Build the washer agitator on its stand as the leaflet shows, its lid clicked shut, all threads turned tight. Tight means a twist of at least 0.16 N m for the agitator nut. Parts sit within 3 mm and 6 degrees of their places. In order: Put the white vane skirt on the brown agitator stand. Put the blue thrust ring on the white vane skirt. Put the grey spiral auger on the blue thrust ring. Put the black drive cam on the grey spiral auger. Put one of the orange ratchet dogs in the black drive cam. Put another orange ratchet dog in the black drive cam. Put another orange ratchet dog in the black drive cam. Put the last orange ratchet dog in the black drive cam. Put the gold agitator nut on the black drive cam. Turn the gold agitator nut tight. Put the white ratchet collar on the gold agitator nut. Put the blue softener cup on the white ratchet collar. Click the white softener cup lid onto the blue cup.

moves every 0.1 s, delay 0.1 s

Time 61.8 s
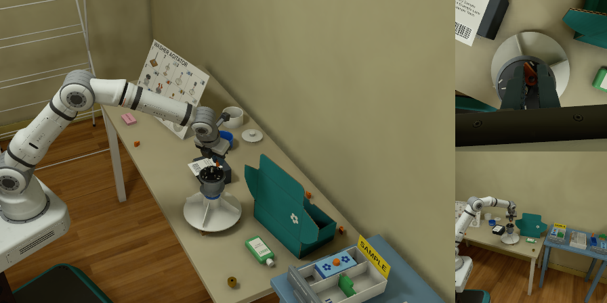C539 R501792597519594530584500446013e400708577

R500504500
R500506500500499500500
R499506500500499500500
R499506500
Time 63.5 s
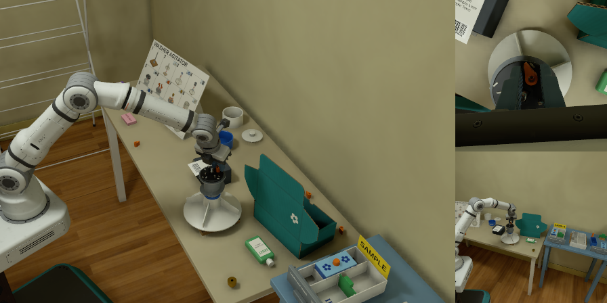C539 R501799597518594530585500448020e402710577

hold
R500486500
R497474503
R486478519499501501500
R473495538499503502500
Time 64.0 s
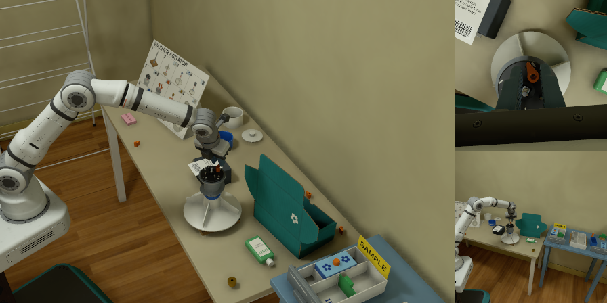C539 R500792598518594530585500448020e401709577

R464511551498504502500
R459517552498504502500
R456520550499504501500
R454521549499504501500
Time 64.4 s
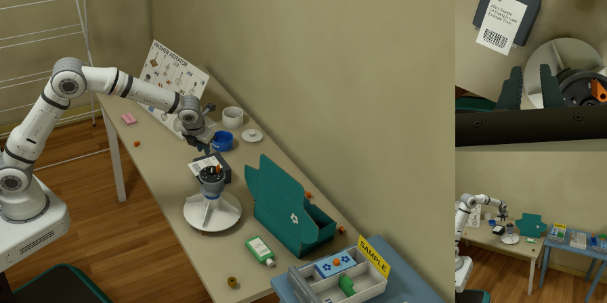C539 R484798620517595526582501442020e390701587

R451522547499504501500
R450522545499504501500
R450522543499504501500
R450522543499504501503
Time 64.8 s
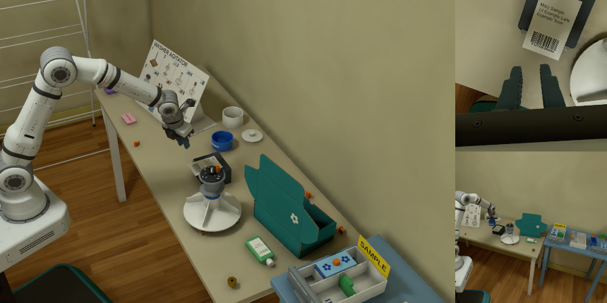C539 R466805637518595524579500438020e383698593

R451523544499505500500
R452524545500505500505
R453525545500505500500
R454525545501505500503
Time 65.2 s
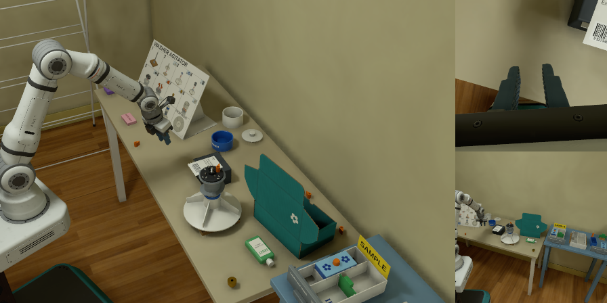C539 R446815655520596521574500433025e376697601

R454525546501505499500
R454525547501505499503
R454525546502505499500
R454525543503505498500
